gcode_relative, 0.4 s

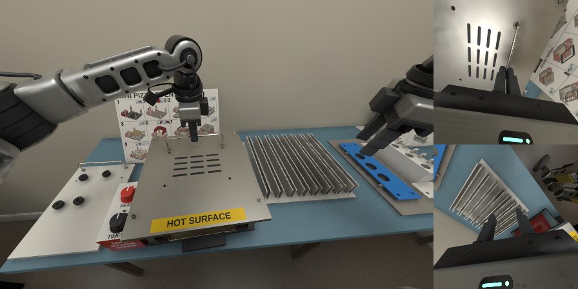R 318 -380 1132, 9 0 -100, -81 58 -7, 43. L 463 8 1077, 1 0 -100, 100 0 1, 5. Base. Head -8 42. Camera 123 -12 1346, 74 -10 -67, -14 -99 0

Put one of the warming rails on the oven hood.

T2 G91 G1 X-0.7 Y0.2 Z-7.9 A0.0 B0.0 C0.0 S0.0
